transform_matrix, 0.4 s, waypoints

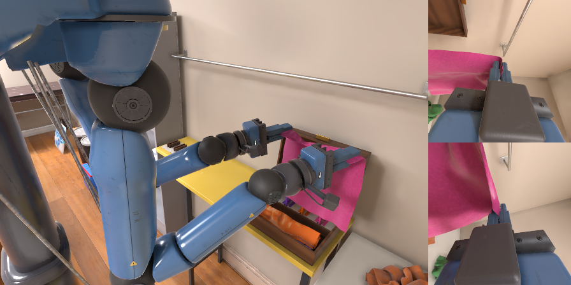R 518 -363 418, 94 -31 17, -16 6 99, 6. L 519 -179 418, 92 -36 17, -15 7 99, 6. Base. Camera -39 -566 693, 55 71 -44, 79 -61 1
right matrix: 0.313 -0.161 0.936 0.518 0.950 0.057 -0.308 -0.363 -0.004 0.985 0.170 0.418; gripper: 0.006
left matrix: 0.370 -0.153 0.917 0.519 0.929 0.067 -0.364 -0.179 -0.006 0.986 0.167 0.418; gripper: 0.006
base: 0.000 0.000 0.000

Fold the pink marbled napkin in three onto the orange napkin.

right matrix: 0.247 0.001 0.969 0.534 0.969 0.008 -0.247 -0.353 -0.008 1.000 0.001 0.411; gripper: 0.000
left matrix: 0.304 0.002 0.953 0.531 0.953 0.010 -0.304 -0.168 -0.010 1.000 0.001 0.411; gripper: 0.000
